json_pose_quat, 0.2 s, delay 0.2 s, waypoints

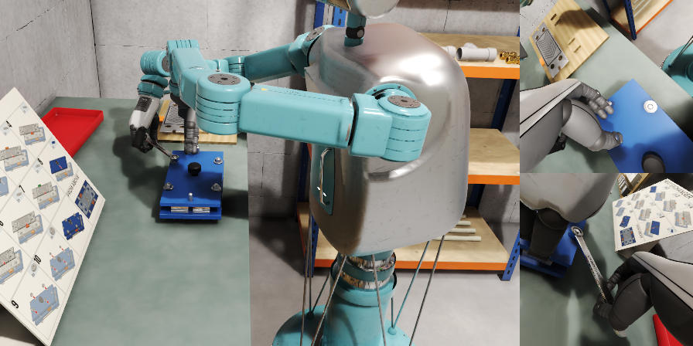R 549 -178 38, 0 1 -100, 47 88 1, 0, tips 20 37 106, 20 48 107, 7 45 63. L 441 -107 82, 5 50 -87, 6 86 50, 34, tips 15 -22 125, 23 -71 125, 6 -72 126. Base. Camera 465 1003 635, -15 -86 -49, -99 15 5
{"right": {"position": [0.549, -0.178, 0.038], "rotation": [0.001, -0.244, -0.970, -0.003], "gripper": 0.000, "thumb": [0.020, 0.037, 0.106], "index": [0.020, 0.048, 0.107], "middle": [0.007, 0.045, 0.063]}, "left": {"position": [0.441, -0.107, 0.082], "rotation": [0.017, 0.036, 0.965, 0.259], "gripper": 0.034, "thumb": [0.015, -0.022, 0.125], "index": [0.023, -0.071, 0.125], "middle": [0.006, -0.072, 0.126]}, "base": [0.000, 0.000, 0.000]}

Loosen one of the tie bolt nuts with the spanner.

{"right": {"position": [0.573, -0.151, 0.038], "rotation": [-0.002, -0.110, -0.994, 0.000], "thumb": [0.018, 0.041, 0.105], "index": [0.020, 0.049, 0.107], "middle": [0.007, 0.045, 0.064]}, "left": {"position": [0.435, -0.107, 0.082], "rotation": [0.012, 0.043, 0.965, 0.257], "thumb": [0.015, -0.021, 0.125], "index": [0.027, -0.071, 0.126]}}
